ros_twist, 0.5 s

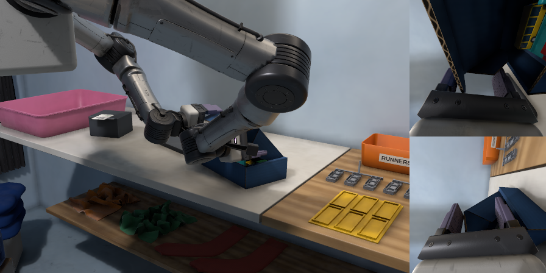R 523 -92 129, 100 3 -6, -5 -27 -96, 65. L 520 112 128, 100 2 -6, -6 26 -96, 65. Base. Camera -91 -892 431, 48 83 -28, 86 -50 -1

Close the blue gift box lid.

right_twist: {linear: {x: -0.006, y: -0.013, z: -0.010}, angular: {x: -0.48, y: -0.08, z: 0.00}}
right_gripper: {position: 0.064}
left_twist: {linear: {x: -0.007, y: 0.010, z: -0.009}, angular: {x: 0.48, y: -0.05, z: -0.02}}
left_gripper: {position: 0.064}
cmd_vel: {linear: {x: 0.000, y: 0.000}, angular: {z: 0.000}}
